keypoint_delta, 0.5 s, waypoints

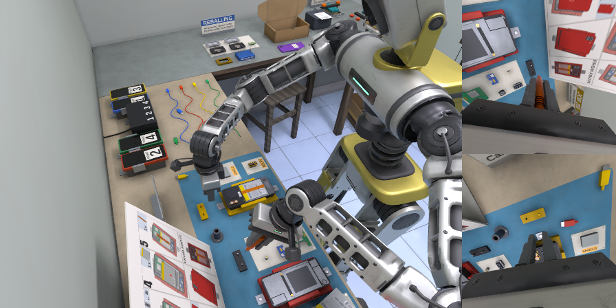R -87 744 569, 0 100 0, -25 0 97, 14. L 34 681 373, -45 89 3, -88 -46 11, 14. Base. Camera 1615, -2 71 70, 100 3 0

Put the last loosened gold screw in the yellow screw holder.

R601505504501499500501499500 L500500500513506498488493501
